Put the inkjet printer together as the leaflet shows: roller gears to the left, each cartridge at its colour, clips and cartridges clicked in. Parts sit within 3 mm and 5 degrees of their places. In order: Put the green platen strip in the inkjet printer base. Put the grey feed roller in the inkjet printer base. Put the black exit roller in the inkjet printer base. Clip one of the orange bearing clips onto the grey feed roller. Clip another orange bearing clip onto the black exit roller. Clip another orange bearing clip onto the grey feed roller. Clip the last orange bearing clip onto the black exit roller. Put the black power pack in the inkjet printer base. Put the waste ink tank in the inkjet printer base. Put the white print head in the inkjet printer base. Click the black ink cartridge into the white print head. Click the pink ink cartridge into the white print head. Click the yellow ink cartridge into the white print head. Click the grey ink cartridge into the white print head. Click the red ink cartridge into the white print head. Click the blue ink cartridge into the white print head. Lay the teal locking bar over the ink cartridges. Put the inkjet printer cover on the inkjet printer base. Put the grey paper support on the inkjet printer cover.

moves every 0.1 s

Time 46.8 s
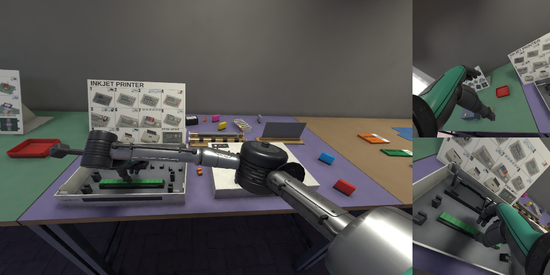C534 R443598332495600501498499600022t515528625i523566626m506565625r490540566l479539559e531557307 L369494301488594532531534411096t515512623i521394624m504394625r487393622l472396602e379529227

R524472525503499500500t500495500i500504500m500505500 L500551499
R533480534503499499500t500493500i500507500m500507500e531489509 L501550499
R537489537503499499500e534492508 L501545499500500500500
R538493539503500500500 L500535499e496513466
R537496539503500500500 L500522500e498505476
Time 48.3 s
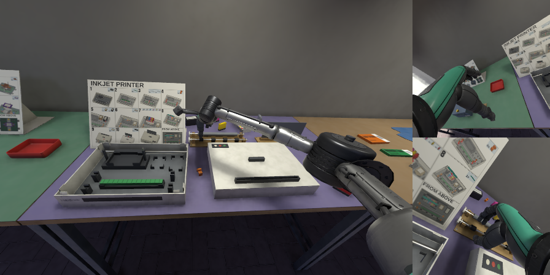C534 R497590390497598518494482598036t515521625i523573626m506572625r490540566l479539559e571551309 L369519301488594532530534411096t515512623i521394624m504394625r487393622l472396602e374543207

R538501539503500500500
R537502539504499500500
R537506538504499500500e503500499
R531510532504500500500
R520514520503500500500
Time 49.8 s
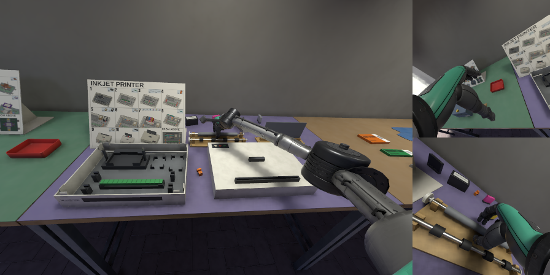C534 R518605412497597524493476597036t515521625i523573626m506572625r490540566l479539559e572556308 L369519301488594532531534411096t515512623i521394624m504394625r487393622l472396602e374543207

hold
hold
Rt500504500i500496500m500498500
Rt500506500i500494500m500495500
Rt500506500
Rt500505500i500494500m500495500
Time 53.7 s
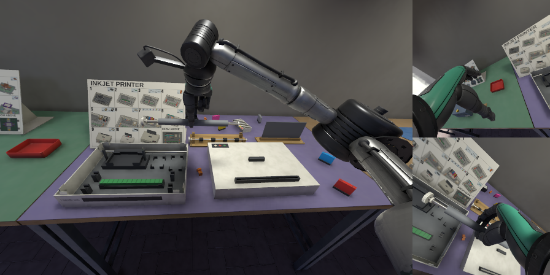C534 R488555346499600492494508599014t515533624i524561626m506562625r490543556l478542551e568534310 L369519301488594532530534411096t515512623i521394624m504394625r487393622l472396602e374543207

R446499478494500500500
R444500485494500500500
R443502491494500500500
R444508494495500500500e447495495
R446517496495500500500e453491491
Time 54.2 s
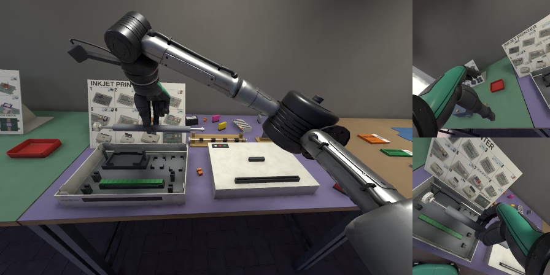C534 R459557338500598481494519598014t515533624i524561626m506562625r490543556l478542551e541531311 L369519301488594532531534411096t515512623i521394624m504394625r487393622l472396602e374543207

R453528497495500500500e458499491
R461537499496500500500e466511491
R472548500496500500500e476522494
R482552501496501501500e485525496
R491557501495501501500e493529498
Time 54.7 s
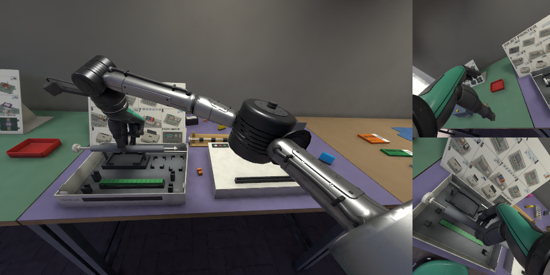C534 R441578337501596472495528596014t515533624i524561626m506562625r490543556l478542551e524536307 L369519301488594532531534411096t515512623i521394624m504394625r487393622l472396602e374543207

R496555502495500501500e497528499
R499545501496500500500e499524498
R501531501498500500500e500516499
R501514501
hold
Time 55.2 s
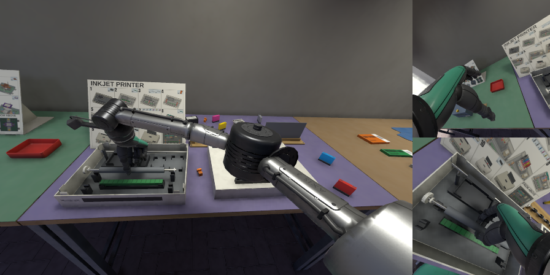C534 R440598337501594466495534594014t515533624i524561626m506562625r490543556l478542551e523546306 L369519301488594532531534411096t515512623i521394624m504394625r487393622l472396602e374543207

hold
R500498500t504527489i497483494
R500499500
R501501499
R501503499499500500500
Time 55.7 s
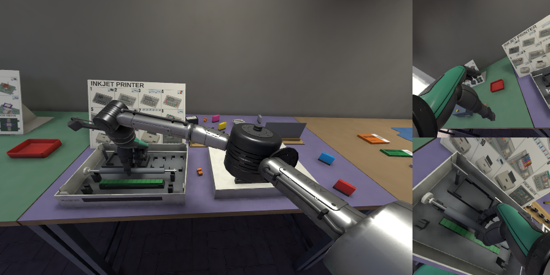C534 R440599337501594466495534594014t515533624i525561626m506562625r490543556l478542551e523546306 L369519301488594532531534411096t515512623i521394624m504394625r487393622l472396602e374543207

R501504499
R501504499
R501504500
R500504500
R500504500
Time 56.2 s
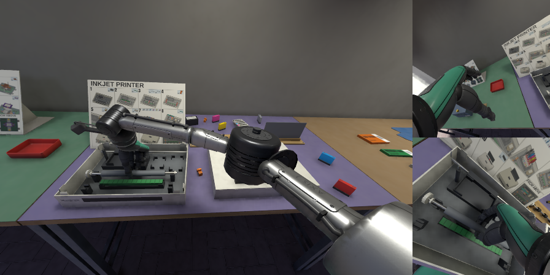C534 R440602337500594465495535594014t515533624i525561626m506562625r490543556l478542551e523548306 L369519301488594532531534411096t515512623i521394624m504394625r487393622l472396602e374543207

R500504500
R500502500
R500500499t504524491i497486495m500489496
Rt501510497i499494498m500496498
Rt500499500i500501500m500501500
Rt500499500i500501500
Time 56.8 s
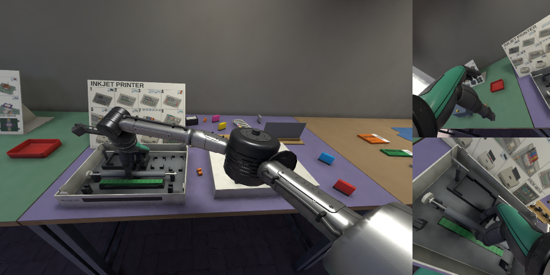C534 R440603337500594466495534594017t515531624i525562626m506563625r490543556l478542551e523549306 L369519301488594532530534411096t515512623i521394624m504394625r487393622l472396602e374544207

Rt500499500i500502500m500502500
Rt500498500i500502500m500502500
Rt500496500i500505500m500505500
Rt500495500m500506500r500499502l500499501
Rt500497500m500506500r500498506l501498505
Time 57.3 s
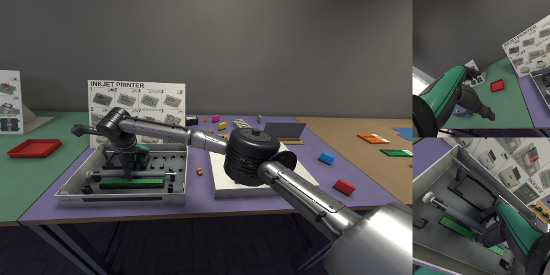C534 R440603337500594466495534594025t515526624i524567626m506566625r490542557l478541551e523549306 L369519301488594532531534411096t515512623i521394624m504394625r487393622l472396602e374544207

Rm501506501r500498504l500498504
Rm501506501r500497504l501498506
Ri499499499m501506501r500499505
Rm501506501l501500504
Rm501506501l500500502
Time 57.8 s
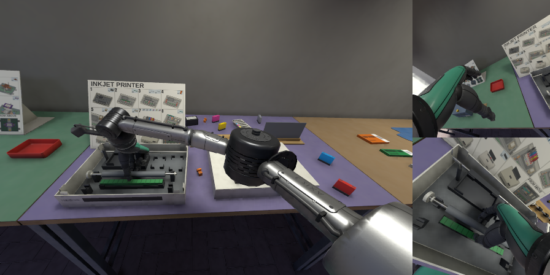C534 R440603337500594466495534594027t515526624i524567625m506568625r490540564l479539558e523549306 L369519301488594532530534411096t515512623i521394624m504394625r487393622l472396602e374544207

Rm501506501r500500502
Rm501507501r500500501
R501491502
R501480503
R508467508501500500500m500503501
R518459514503500500500t500501500m499499500
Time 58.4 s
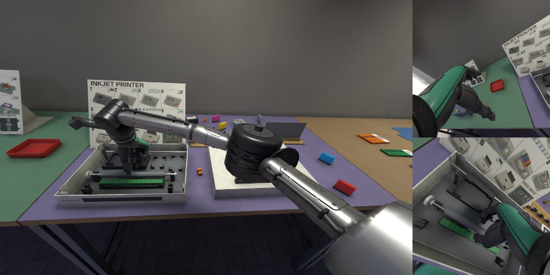C534 R441596338500594466495534594030t515526624i523567625m507575626r490540566l478539559e525546306 L369519301488594532531534411096t515512623i521394624m504394625r487393622l472396602e374543207

R531463523505500500500i500499500m499494499e528483511
R540474529505499500500m499493499e535488511
R545485534505499500500t500501500e539495510
R545491535505500500500t500504499m500499500e538498507
R545496535505500500500t500501500m500499500e537501505
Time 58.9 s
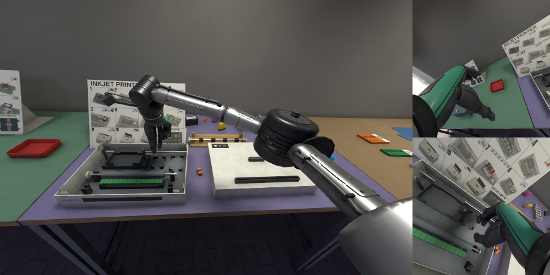C534 R460584353500597475495525597024t515528624i523566625m506568625r490540566l478539559e542540312 L369519301488594532530534411096t515512623i521394624m504394625r487393622l472396602e374544207

R546497535505500500500t500503499m500499500e536501503
R547499535505500500500t500498500e535502501
R546499535505499500500m500499500
R546499535505499500500
R546499535505500500500
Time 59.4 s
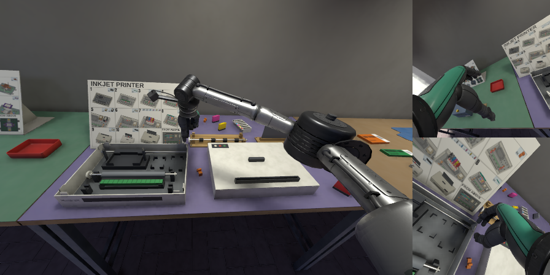C534 R484584372500599484494516599024t515527624i523566625m506567625r490540566l478539559e559541312 L369519301488594532530534411096t515512623i521394624m504394625r487393622l472396602e374544207

R546499535505500501500
R546500535505500501500e525501496
R546503534505500500500e522501495
R545505534506500500500e518503496
R543513533506500500500
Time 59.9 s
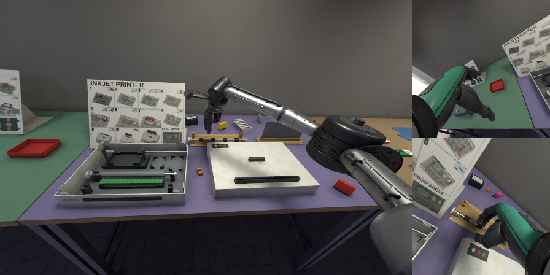C534 R508585391499600493493507600024t515527624i523566625m506567625r490540566l478539559e571542310 L369519301488594532530534411096t515512623i521394624m504394625r487393622l472396602e374543207

R540522530505500500500
R528526520504500500500
R513525510503500500500
R503517502
hold
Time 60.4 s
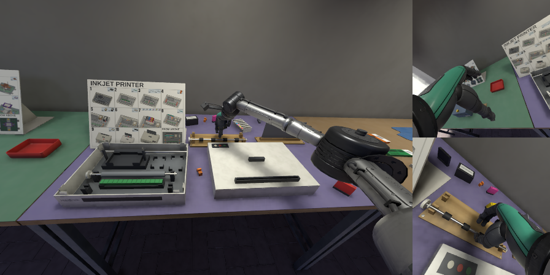C534 R520597400499600499493501600024t515527624i523566625m506567625r490540566l478539559e574547308 L369519301488594532530534411096t515512623i521394624m504394625r487393622l472396602e374543207

hold
hold
R501511499501499501500
R501521498502499502500
R500520498
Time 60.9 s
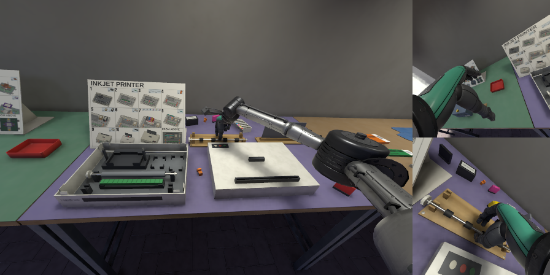C534 R520600400499600500492500600024t515527624i523566625m506567625r490540566l478539559e576549308 L369519301488594532531534411096t515512623i521394624m504394625r487393622l472396602e374544207

R499510499
R499504500
hold
hold
Rt500501500i500499500m500498500
Rt500504500i500496500m500496500
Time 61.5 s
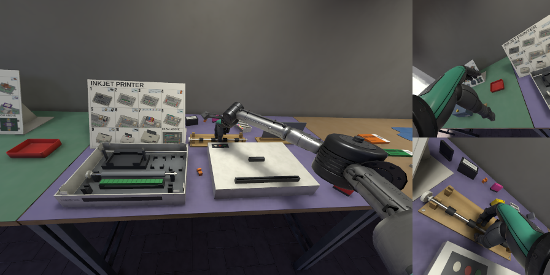C534 R520605399498600501492499600023t515528624i523566625m506566625r490540566l478539559e576551307 L369519301488594532530534411096t515512623i521394624m504394625r487393622l472396602e374543207

Rm500496500
Ri500496500m500495500
Rt500503500i500496500m500495500
Ri500496500m500495500
Rt500503500i500496500m500495500
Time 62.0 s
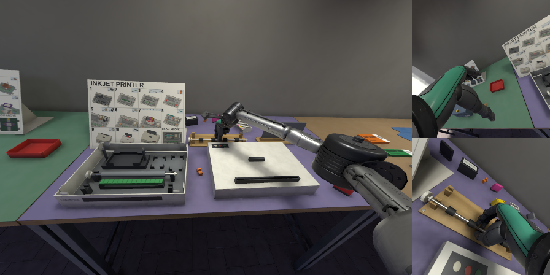C534 R520605399498600501492499600011t515533624i524559625m506558625r490540566l478539559e576551307 L369519301488594532530534411096t515512623i521394624m504394625r487393622l472396602e374543207

Rt500503500i500496500m500495500
Rt500503500i500496500m500498500
Rt500503500i500496500m500501499
Rt500504500i500495500
Rt500504499i499498499m500496499
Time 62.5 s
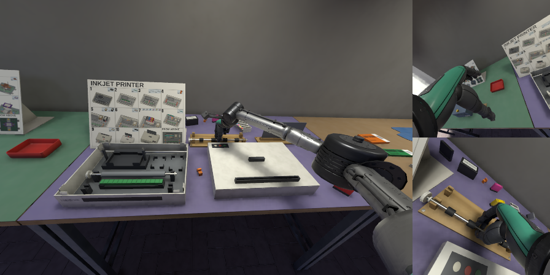C534 R520605399498600501492499600006t515536624i524555626m506557625r490540566l478539559e576551308 L369519301488594532530534411096t515512623i521394624m504394625r487393622l472396602e374543207

Rt501514495i498493497m500491497r500501498l501501498
Rt503523490i497488494m499487495r500500497
Rt503526488i497487494m499487493l501501497
Ri497486494m499487493r500500497
Rr500500497l500500498
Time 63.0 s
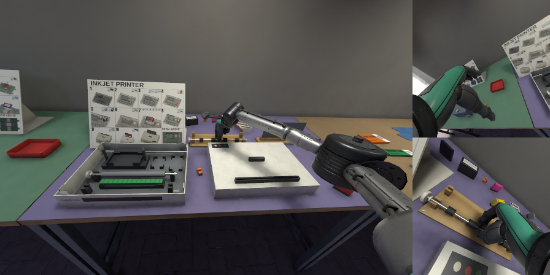C534 R520605399498600501492499600002t515538623i522555625m508555625r490540562l479540556e576551307 L369519301488594532531534411096t515512623i521394624m504394625r487393622l472396602e374543207

Rm498487493r500500497l500500498
Rr500500497l500500498
hold
Rm499486493r500501497l500501498
R500492500
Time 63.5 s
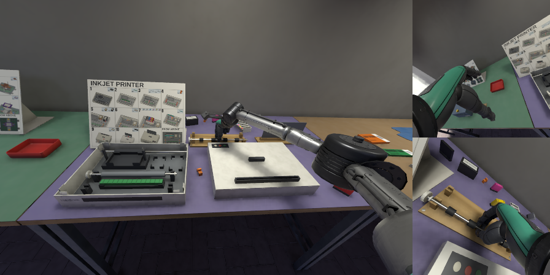C534 R520605399498600501492499600002t515538623i522555625m506555625r490540559l479540554e576551307 L369519301488594532530534411096t515512623i521394624m504394625r487393622l472396602e374543207

R500482499
R499467498r499501498l500501498e503486501
R498453496e504482500
R494444493501500500500e503480501
R488444487r500502499e502481500
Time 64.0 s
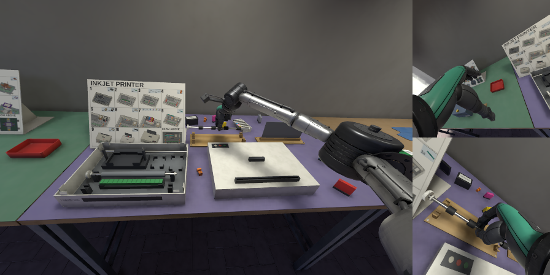C534 R518585397497600502492498600002t516537623i522554625m508554625r490542556l478542551e577544308 L369519301488594532530534411096t515512623i521394624m504394625r487393622l472396602e374543207

R481451481501500500500e500483500
R473458474501500501500
R467468468501501500500
R462477464501501500500
R460485461501500500500
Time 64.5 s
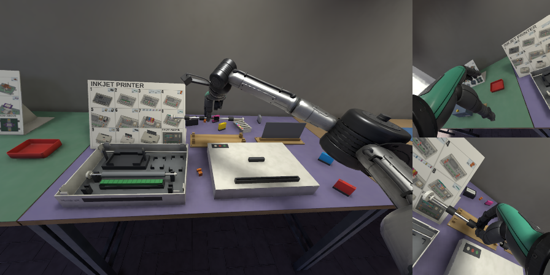C534 R502568382497600504493495600002t516537624i522555625m508554625r490543556l478542551e576537308 L369519301488594532531534411096t515512623i521394624m504394625r487393622l472396602e374544207

R459493460501500500500e490496503
R459497460501500500500e486496504
R459498460501500500500t502525489i498487495e481498505
R458498460e477499505
R458499459501500501500e474498505
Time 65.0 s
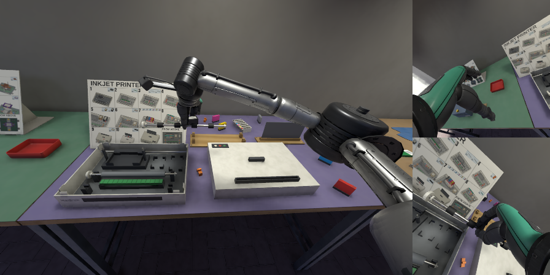C534 R481567362497600507493493600002t516537624i523555625m508554625r490543556l478542551e567536311 L369519301488594532530534411096t515512623i521394624m504394625r487393622l472396602e374544207

R459499459
R459498460501500500500
R459499460501500500500m497486492
R459501460501500500500e463497500
R460505460501500500500e462499498
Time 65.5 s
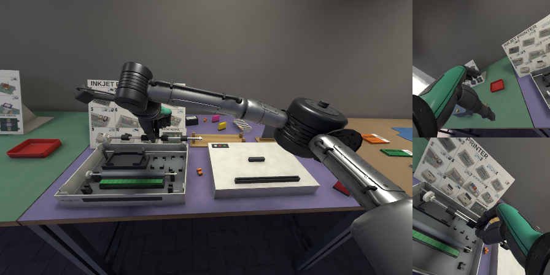C534 R462568343496600509494491599002t516537624i523555625m508554625r490543556l478542551e550535312 L369519301488594532531534411096t515512623i521394624m504394625r487393622l472396602e374544207

R461511461e463502497
R464522464501500501500
R468531469
R475540476502500501500
R483548483e482522494
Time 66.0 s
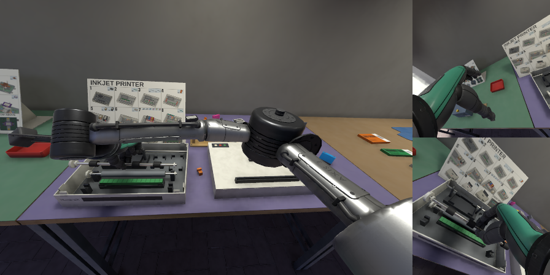C534 R444583325496599512494488599002t516537624i523555625m508554624r490543556l478542551e532539310 L369519300488594532531534411096t515512623i521394624m504394625r487393622l472396602e374543207

R491546489501499500500e490520496
R496535495
R499522498
R500508500
R501501500
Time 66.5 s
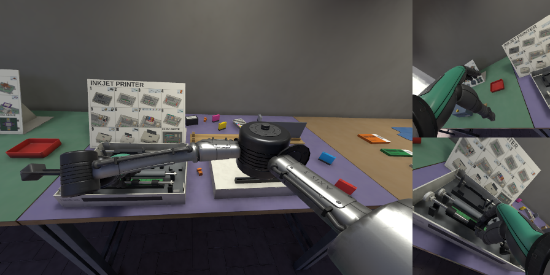C534 R442597323496599512493488599002t516537624i523555625m508554624r490543556l478542551e529546308 L369519301488594532531534411096t515512623i521394624m504394625r487393622l472396602e374543207

hold
hold
R501503501501498502500
R502507502501495504500i499488495m497485492
R503506501
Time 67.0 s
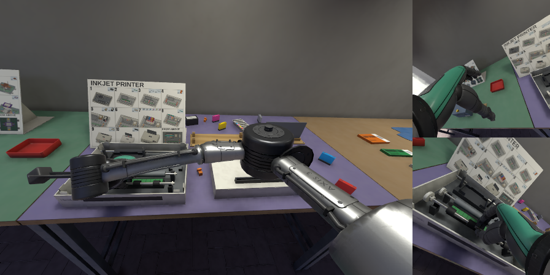C534 R442599324492599512490487599002t516537624i524554625m507554625r490543556l478542551e532548309 L369519301488594532531534411096t515512623i521394624m504394625r487393622l472396602e374543207

hold
Rt502525489i497490495m499486492
hold
Rm501488493
R499499500500501499500i498488495m504493496
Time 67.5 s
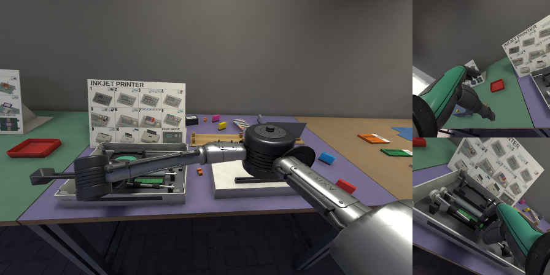C534 R442599324492599512490487599002t516537624i523555625m505552624r490543556l478542551e533548309 L369519301488594532531534411096t515512623i521394624m504394625r487393622l472396602e374543207

R499500499
R499501499500501499500t501524489m499487493
R500503500
R500504500i497489496
R501505500i497490496m496484491
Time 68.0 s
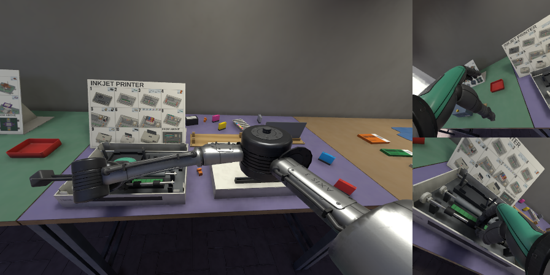C534 R442601324493599513491487599001t516538623i525555625m509554624r490543556l478542551e531549309 L369519301488594532530534411096t515512623i521394624m504394625r487393622l472396602e374543207

R501506499
R501507499
Rm497486492
R500502500t500517494i498493498m498490495
Rt500505499i499498500m499497499
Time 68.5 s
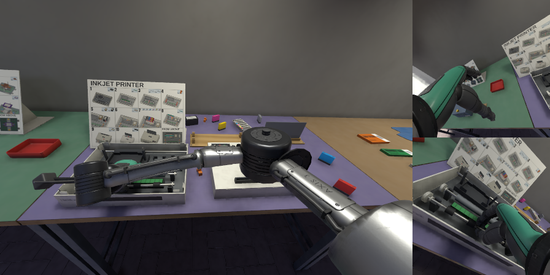C534 R442603324493599513491487599000t516538623i525554625m509553624r490543556l478542551e531550309 L369519301488594532530534411096t515512623i521394624m504394625r487393622l472396602e374543207

Rt500499500i500501500m499501500
Rt500497500i500502499m500503500
Rt500496500i501503500m500503500
Rt500496500i501503500m500503500
Rt500498500i500504500m500504500r500499501l500499501
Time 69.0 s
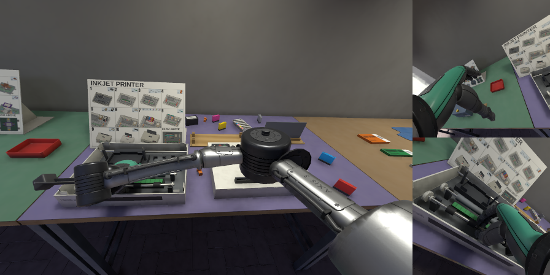C534 R442603324494599512491487599007t516535623i525557625m507556624r490543556l478542551e531550309 L369519301488594532530534411096t515512623i521394624m504394625r487393622l472396602e374543207

Rt500499501i499503500m500504501r500499502
Rm499503501r500498506l501498505
Rm499503501l500499504
hold
Rm500503501r500500502l500500502
Rr500500502
Rt499497500i500503500m500506501
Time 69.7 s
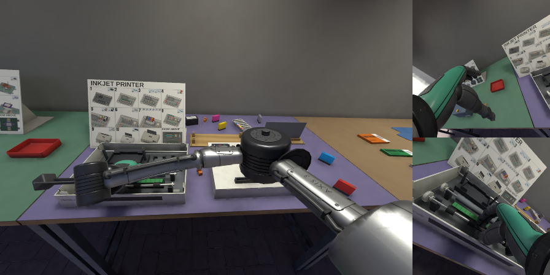C534 R442603323494599513491487599010t516534624i524560625m506559624r490541562l478540556e531550309 L369519301488594532530534411096t515512623i521394624m504394625r487393622l472396602e374543207

Rm500507501r500500502l501499502
Rm500508502r500500502l501499502
Ri500502501l500500502
Rt500498500i499502501m500507503r500500502l500500501
Rm500508503r500499501l500500501
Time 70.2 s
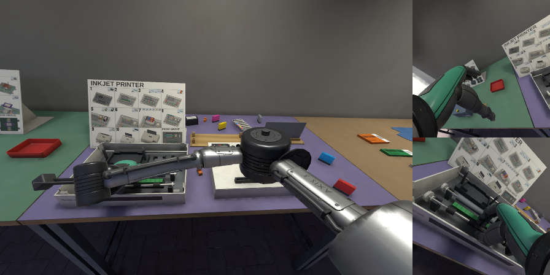C534 R442603323493599512491487599014t515532624i524561625m506561624r490541565l478539559e531550309 L369519301488594532530534411096t515512623i521394624m504394625r487393622l472396602e374543207

Ri500503501
Rt500497501m500509503
hold
R500500501500501499500t500498500i500501500m500505502
R500500501500502497500t500504499i500498500m500500501r500500499l501500499
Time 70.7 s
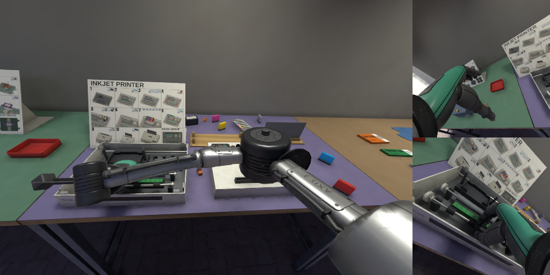C534 R442603323494599512491487599014t515532624i523562625m506561624r490540566l478539559e531550309 L369519301488594532530534411096t515512623i521394624m504394625r487393622l472396602e374543207

R499499501500503496500t500500501i501500500m501501501r500500501l501500500
R499498501500503495500t500499501m501502502
R499497500499503495500r500500501
hold
hold
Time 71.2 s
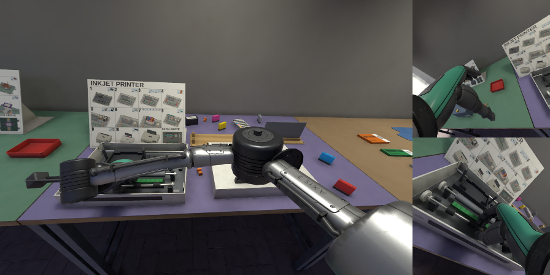C534 R442602323502599512495489599014t515532625i524561625m507561626r490540566l479539559e526549307 L369519301488594532531534411096t515512623i521394624m504394625r487393622l472396602e374543207

Rt500502499m500500501
Rt500507500i500495500m500495500
Rt500506500m500494500
Rt500505500i499495500m500493499
Rt500506500i499495500m500494500
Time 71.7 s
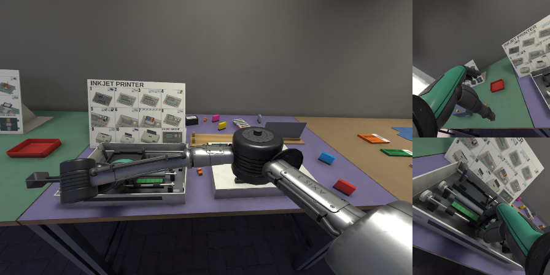C534 R442602323502599512495489599005t515537625i524557625m507556626r490540566l479539559e526549307 L369519301488594532530534411096t515512623i521394624m504394625r487393622l472396602e374543207

Rt500501499i500495500m500498499
Ri500494500
Rt501510497i499496498m499494497r500500499
Rt502521492i498493496m499490495r500500497l500500498
Rt504531487i497489494m498486493l500500497
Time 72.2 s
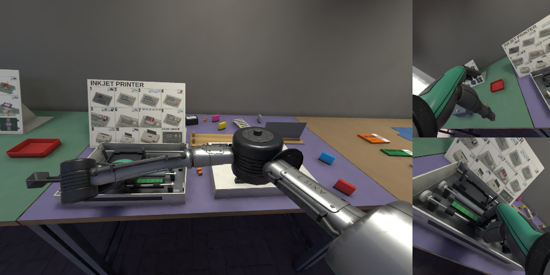C534 R442603323502599511495489599000t515539624i524554625m507554625r490540565l479539559e526549307 L369519301488594532531534411096t515512623i521394624m504394625r487393622l472396602e374543207

R500498499i497487494m498486492r500500497
Rt503525489r500500497l501500497
Rt503520490i496485493r500500497
Rt503519491m503491495r500500497l501501498
Rr500500497l500500498
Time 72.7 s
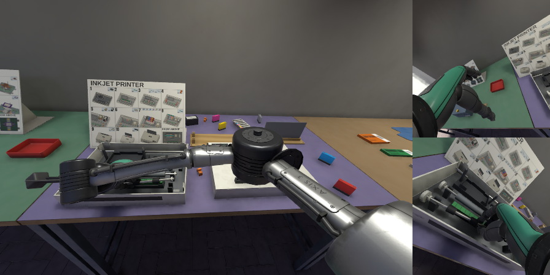C534 R442602323502599512495489599000t515547622i524553625m504548623r490540561l479539555e526549307 L369519301488594532530534411096t515512623i521394624m504394625r487393622l472396602e374543207

hold
R501498499500500501500t501521489i496488495r500501497l500500498
R502497499500500503500l500501498
R502493499e505496502
R501488500r499501499l500501499
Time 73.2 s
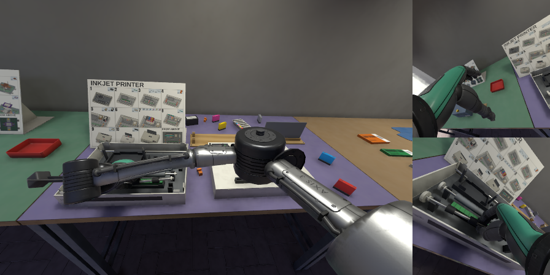C534 R442602323499599511495489599000t518547622i524554625m508548623r490541557l479540552e528549308 L369519301488594532531534411096t515512623i521394624m504394625r487393622l472396602e374543207

R500488499l500501499
Rr499501499
R500497500r500502499l500501499
hold
hold
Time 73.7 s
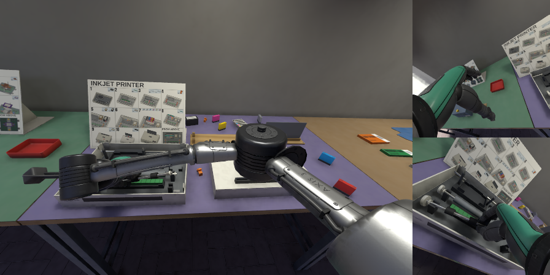C534 R442599323499599511495489599000t518548622i524554625m507548623r490543556l478542551e528547308 L369519301488594532531534411096t515512623i521394624m504394625r487393622l472396602e374543207

R501499500
R501502500
R502504500
R502505500
R502504500
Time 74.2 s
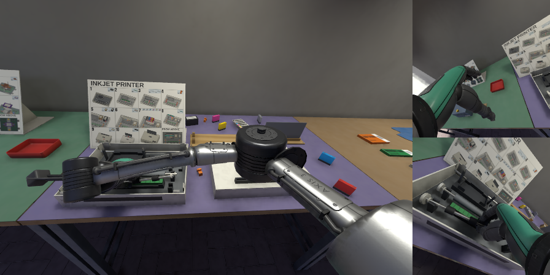C534 R442601323499599512495488599000t518548622i524554625m507548623r490543556l478542551e528548308 L369519301488594532531534411096t515512623i521394624m504394625r487393622l472396602e374543207

R502504501
R502504501
R502504500
R502502500
Rt500515493i498491496m498494497
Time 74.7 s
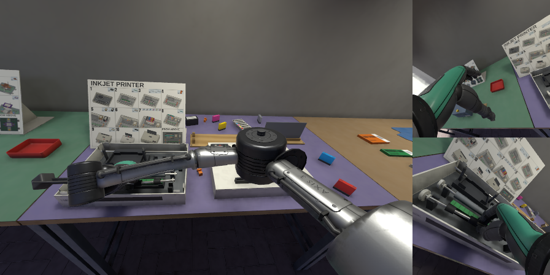C534 R443604323499599511495489599000t518548622i524554625m507548623r490543556l478542551e529550308 L369519301488594532531534411096t515512623i521394624m504394625r487393622l472396602e374543207

Rt500504498i499497499m499498499
Rt500499500i500501500m500501500
Rt500498500i500501500m501501500
Rt499494501i500504500m501507500r500499502l500499501
Rt498491502i500504500m500510501r500497503l501498505
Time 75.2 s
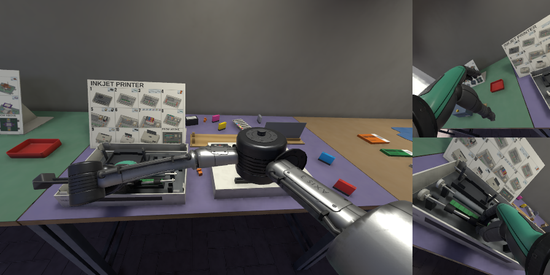C534 R443604323499599511495489599000t518544622i524558625m508552623r490542557l478541551e529550308 L369519301488594532530534411096t515512623i521394624m504394625r487393622l472396602e374543207

Rt497490502r500498506l500499504
Rt498492501m500506501r500499504l501498504
Ri500502500m499504501l500499504
Rt499497500m499504502r500500502l501499504
Ri500502500r500500502l500501503
